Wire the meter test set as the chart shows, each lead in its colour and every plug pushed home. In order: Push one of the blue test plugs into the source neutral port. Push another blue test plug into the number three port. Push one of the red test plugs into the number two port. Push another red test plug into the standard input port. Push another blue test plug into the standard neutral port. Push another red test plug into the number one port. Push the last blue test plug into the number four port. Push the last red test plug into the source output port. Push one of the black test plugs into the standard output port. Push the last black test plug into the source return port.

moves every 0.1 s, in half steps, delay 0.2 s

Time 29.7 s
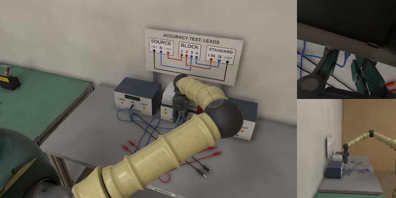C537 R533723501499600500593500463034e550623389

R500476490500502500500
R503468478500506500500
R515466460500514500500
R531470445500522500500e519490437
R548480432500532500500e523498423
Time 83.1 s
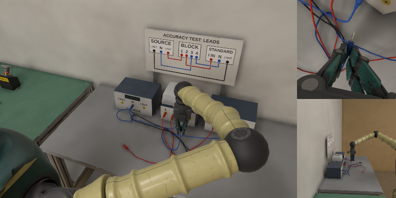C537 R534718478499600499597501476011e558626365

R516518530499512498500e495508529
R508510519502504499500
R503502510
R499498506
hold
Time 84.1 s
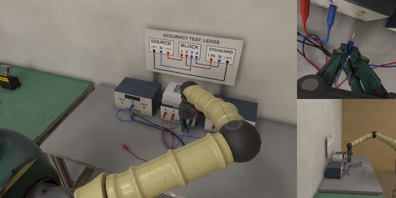C537 R539722485500600500593500463011e557628372

R505494529
R507500525
R508502519
R505504516
R503504513
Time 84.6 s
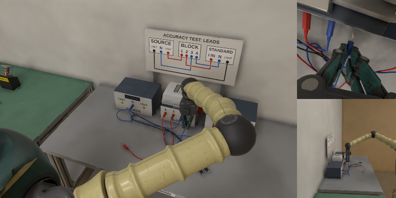C537 R541722491500600499593500463011e555627378

R503502510
R503502508
hold
hold
hold
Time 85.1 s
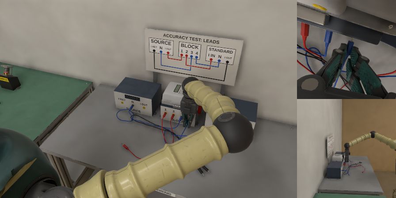C537 R542722493500600500593500463011e555627379

R502500509e501508507
R504500515
R506500518
R506500518
R508500519
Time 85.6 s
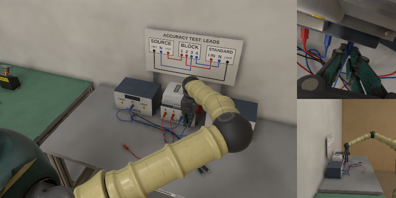C537 R543722495500600499593500463011e555628381

R509500521
R509500521
hold
R502498506
R500498503
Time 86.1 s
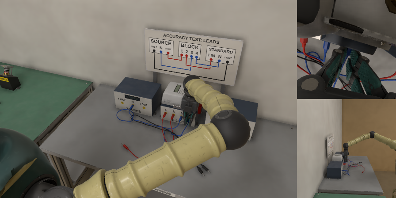C537 R543722497499600498593500463011e554628383

hold
hold
R498500501500500500500
hold
hold
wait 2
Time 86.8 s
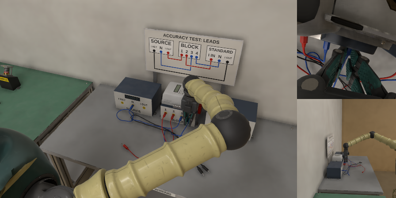C537 R543722497499600499593500463011e554628383

hold
hold
hold
R500500500500500500523
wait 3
R497498500
hold
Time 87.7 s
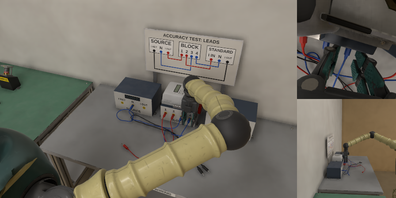C537 R543722497499600499593500463034e554628383

hold
R499492498
R498482497502498499500
R490472490502496499500
R476464483500492500500
R458460472500484500500
R437462466500474500500e503484472
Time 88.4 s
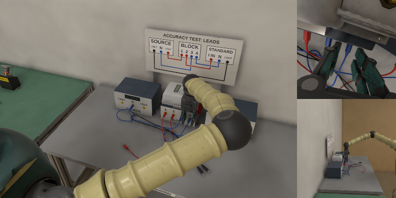C537 R543719496500600500593500464034e554626381

R413472461500464500500e505490473
R399484460498458501500e502490483
R390496457498456501500e498488491
R383502455500456500500e496488498
R380504455498454501500e495492507
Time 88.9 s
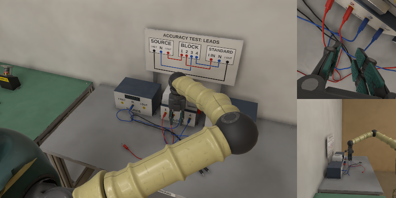C537 R521711485500600500600500495034e554621373

R381506456500454503500e492494516
R381508456500456503500e490492520
R383510455498456501500e488490530
R387518457498456501500e487492536
R400528464500460503500e485500542
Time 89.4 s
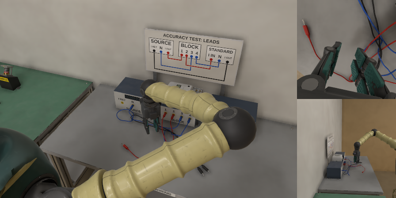C537 R488713472501600500593499537034e552618378

R418542470500468503500e488510546
R439552477500476503500e489516544
R462554484498482501500e493520536
R479544493500490500500e497520525
R489532496
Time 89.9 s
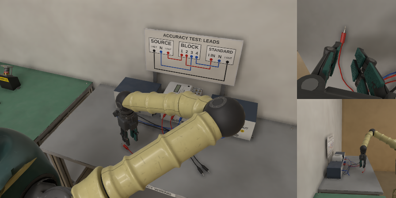C537 R466723464500600500577500564034e549620389

R497518500
R500508500
hold
hold
R500500500500500500493
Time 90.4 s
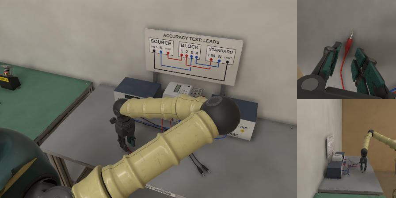C537 R465729463501600500575500566034e548622392

R498508501500498500500
R497516502
R498520501498498501500
R498520501
R500516500
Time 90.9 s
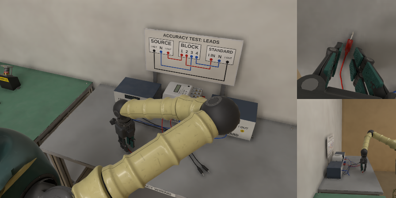C537 R464732464500600500575500567027e548623393

R500512500
R498508501
R497506500
hold
hold
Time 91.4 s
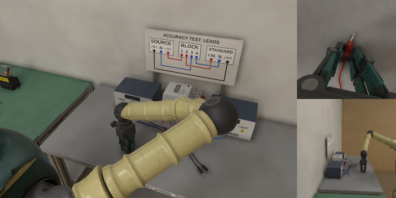C537 R465735464500600499574501567027e548625395

R500502500500500500473
hold
hold
hold
hold
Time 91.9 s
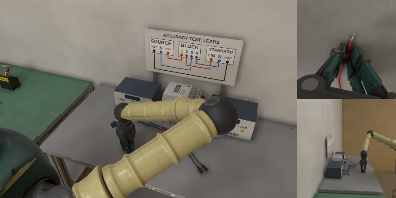C537 R465736464500600500574500567011e548625395

hold
R497498500
R497494500
R500486500e502500493
R501474502e503494488
R501462504500502500500e500484487
R503448513500508500500e496474488
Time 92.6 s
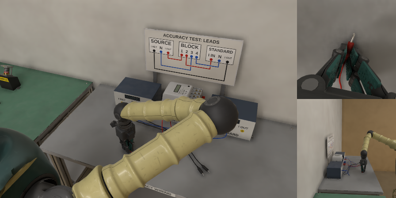C537 R465734464500600500574500567011e548624393

R504440525500514500500e493470491
R508444542500528500500e488474501
R513452556499544498500e484476512
R516466566499558498500e480478523
R515478574500568500500e476484534
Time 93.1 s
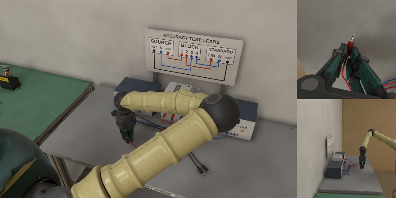C537 R466721469500600500582500557011e547618392

R517492576500576500500e476486537
R518504578502576499500e472490542
R519512576502566499500e472498545
R519518576500556500500e473506547
R519524569500540500500e479514545
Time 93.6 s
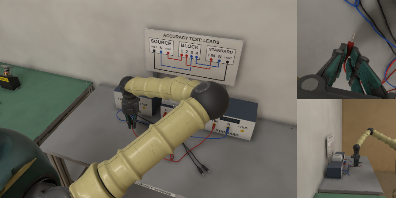C537 R470716489500600499600500496011e540614401

R517528560502524499500e483518539
R516524546502510499500e487514528
R512518531502502499500e492514519
R508508519e497510510
R503502510502500499500
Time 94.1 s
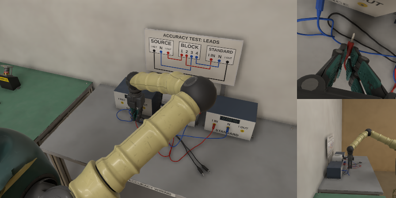C537 R476722507499600499593500463011e534617412

hold
R498500501
hold
hold
R501498512
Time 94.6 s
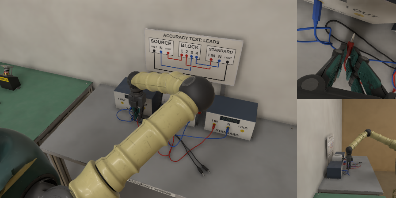C537 R477723510500600500593500463011e534619414

R503494523
R507496528
R509500524
R508502519
R505504516
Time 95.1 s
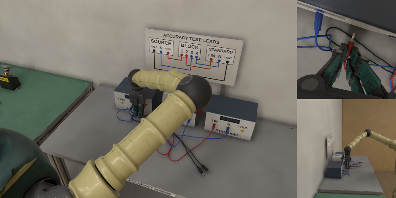C537 R478723515500600500593500463011e532619417

R506504513e501512507
R503504510
R502502506
hold
hold
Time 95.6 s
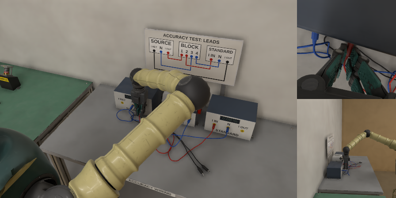C537 R479723518500600500593500463011e531621419

hold
R502500506
R506500513
R506500518
R508500519
R506500518
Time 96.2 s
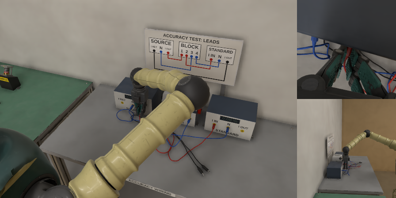C537 R480723519500600500593500463011e531621419

R506500518
R506500513
hold
R503500508
R501500504
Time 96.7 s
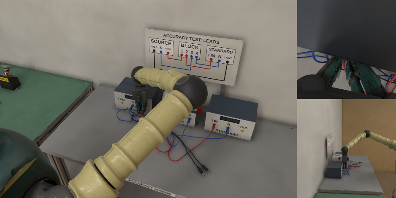C537 R481723521500600499593500463011e530622421

R500500503
hold
hold
R500500500
R500500500500500500500
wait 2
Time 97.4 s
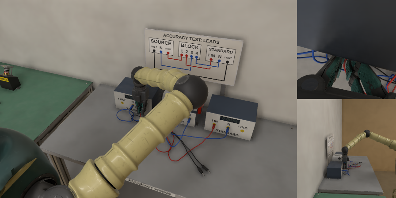C537 R481723521500600500593500463011e530621421

R498500501500500500523
hold
hold
hold
hold
hold
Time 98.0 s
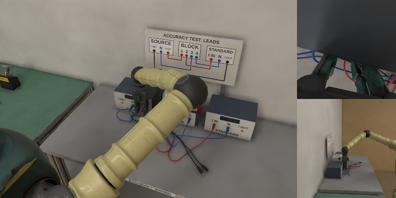C537 R481723521500600500593500463034e530621421

R500498500
R499492498
R499484496500502500500
R502472486500508500500
R509462473500518500500
R521456455500532500500e523468451
R537462440500548500500e532470437
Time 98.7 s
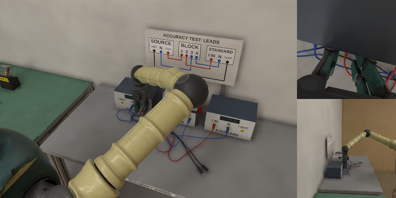C537 R481720520500600499592500461034e530619419

R557472427500560500500e538468422
R571484419498566501500e542472411
R580494411498566501500e544482404
R585500407497566500500e543488400
R587502406497564500500e541492397
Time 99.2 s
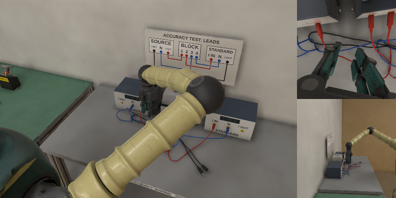C537 R493711503500600501564501423034e539610400

R585502407499562498500e537498395
R585504405499564498500e534504392
R585504405497564500500e531508391
R587502406497564500500e529514391
R587504406497564500500e524520389
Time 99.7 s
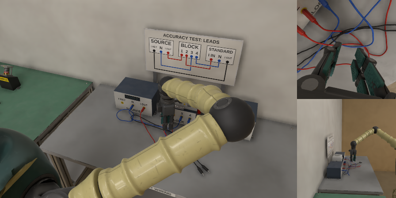C537 R519712475500600501502501400034e552610364

R585504407497564500500e520526390
R583508412497564500500e517534395
R578518415496564498500e514540402
R567532424498558497500
R556546438499552498500
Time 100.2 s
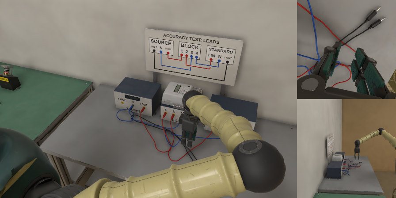C537 R543714450499600501444500417034e558619333

R539552456497542500500
R525550473496528498500e506524488
R513540487498514497500
R503528495499506498500
R499516498
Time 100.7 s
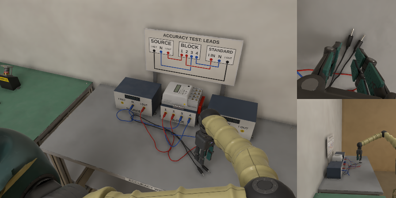C537 R555726437500600500417500445034e560627324

hold
hold
hold
R503500495502498499493
R509500488
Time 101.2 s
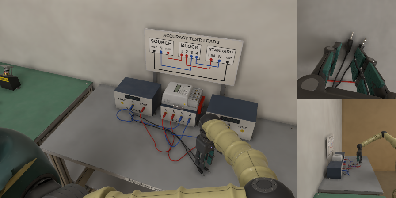C537 R555729436500600500416500446034e560627325

R515500478500498500500
R524502469498496501500
R528502468500494500500e501538453
R526500469e501542456
R519500475500498500500
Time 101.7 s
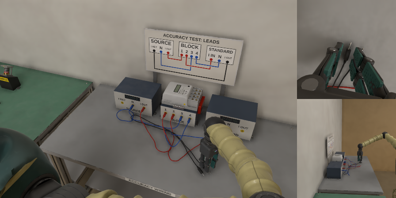C537 R560730430500600500418500443027e560634315

R512500486499498498500
R503500495499498498500
hold
hold
hold
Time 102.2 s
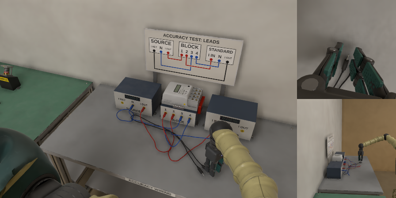C537 R564730426500600500419500442027e560639310

hold
R500502500
R500506500
R497508500
R497508500
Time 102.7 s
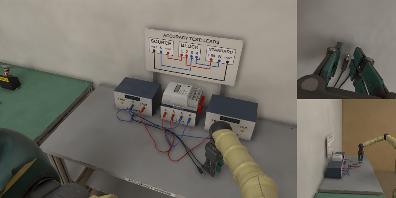C537 R564730426500600500419500442027e560639310

R500508500
R500510500
R497510500
R497510500
R500508500
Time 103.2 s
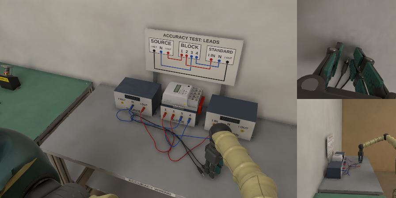C537 R564733426500600500419500442027e560639312

R500506500
R498504501
R498504501
R498498501
hold
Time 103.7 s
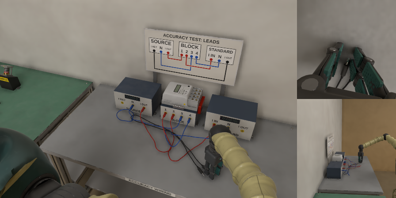C537 R564735426500600500419500442027e560638312

hold
hold
hold
hold
R498500501500500500473
hold
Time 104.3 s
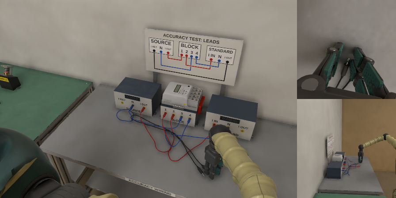C537 R564735426500600500419500442027e560638312

hold
R499498498
hold
hold
R500498503
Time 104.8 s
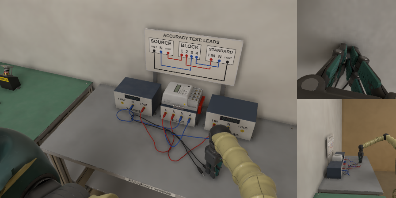C537 R564735426500600500419500442011e560638312

R502494503
R507492505
R510496510
R511500511
R509502508
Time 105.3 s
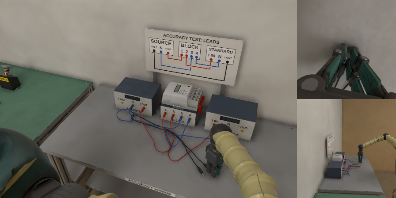C537 R565734427500600500419500442011e560638313

R505502503
R501500502
R498498501500500500516
R498498501
hold
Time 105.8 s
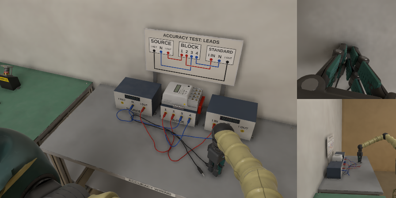C537 R567735428500600500419500442011e560636315

hold
hold
hold
R498494501
R497488502
R492482509
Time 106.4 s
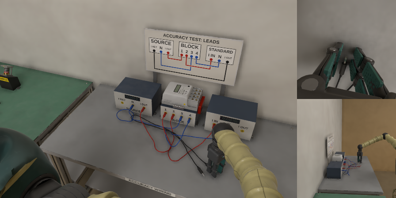C537 R567735429500600500419500442027e560635316

R483478521
R475480533e499470534
R469488542e500470548
R470492539
R478494527
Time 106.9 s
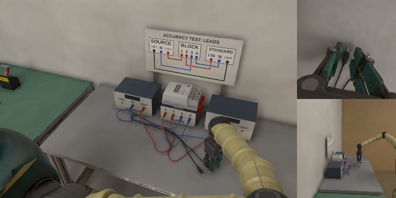C537 R563730434500600500419500441027e560631320

R487496516
hold
hold
hold
R499506498500498500500
R498514497500494500500
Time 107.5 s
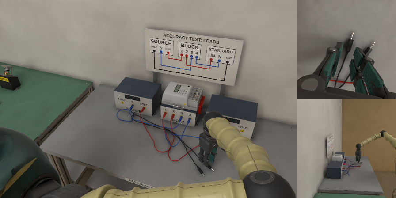C537 R559729439500600500419500441027e560626328

R498518497
R499518498
R500516500
R500512500
R498508501
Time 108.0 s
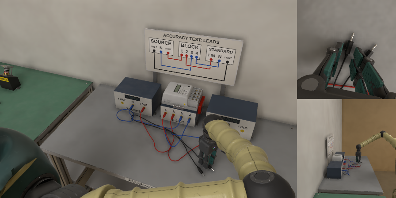C537 R559734439500600500420500439027e560627329

R497504500e502508499
R497504500
hold
hold
R497504500500500500473
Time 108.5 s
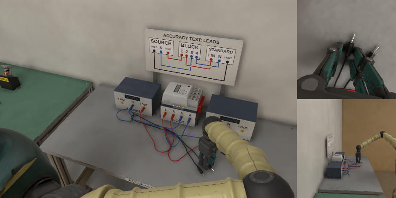C537 R559735439500600500420500439027e560627329

hold
hold
hold
hold
R499500498
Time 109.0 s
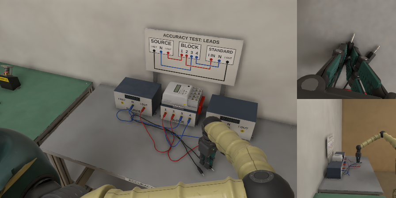C537 R559735439501600500421501439011e560627330

R497496500
R498490501
R500480500
R501466502500498500500
R508454504500490500500
R519442508500478500500e497494490
R529440510498464501500e499500493
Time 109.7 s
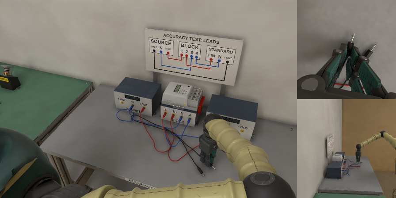C537 R559730439500600500421500438011e560626328

R540448515498448501500
R549460517500434500500
R550474519502422499500e501502512
R548486516502416499500e504508515
R547496514502414499500e505510516
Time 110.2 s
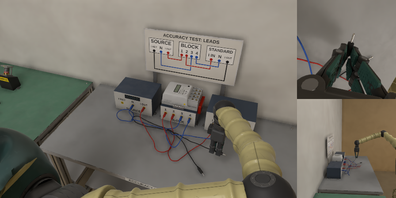C537 R570716443499600500458500409011e559625327

R547500514502412499500e505510519
R545500515502412499500e505510522
R546500517502412499500e503508520
R549500517502412499500e504508525
R550506519502418499500e504508528
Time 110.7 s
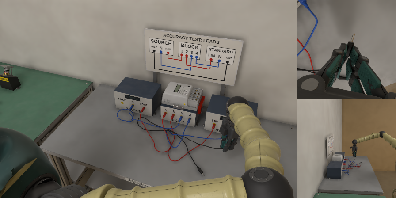C537 R584716447499600500547500412011e561628333

R554512523502424499500e504510538
R554518529502438499500e503512543
R547524534500454497500
R536524533500470497500
R522518531500486497500
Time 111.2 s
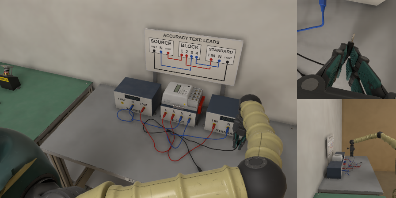C537 R599720455499600500590501457011e562630345

R511510524502496499500
R504502515
R501500507
hold
hold
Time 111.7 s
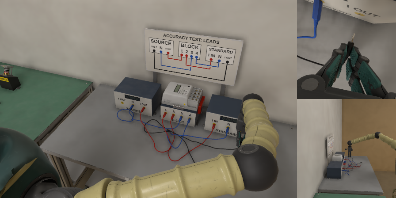C537 R602723460500600500593500463011e561631352

hold
R501494512
R506492523
R508494529
R507498528
R506502521
